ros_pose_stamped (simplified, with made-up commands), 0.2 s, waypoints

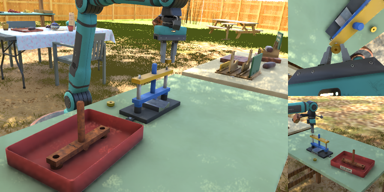R 758 32 178, 0 0 -100, -34 -94 0, 29. Base. Camera 1402 -653 372, -70 63 -35, 65 76 6
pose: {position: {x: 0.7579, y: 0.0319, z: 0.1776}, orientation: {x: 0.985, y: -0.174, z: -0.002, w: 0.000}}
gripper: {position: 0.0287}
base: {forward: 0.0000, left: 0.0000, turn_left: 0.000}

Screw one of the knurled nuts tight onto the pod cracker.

pose: {position: {x: 0.7563, y: 0.0332, z: 0.1676}, orientation: {x: 0.985, y: -0.174, z: -0.002, w: 0.000}}
gripper: {position: 0.0000}
base: {forward: 0.0009, left: 0.0000, turn_left: 0.000}
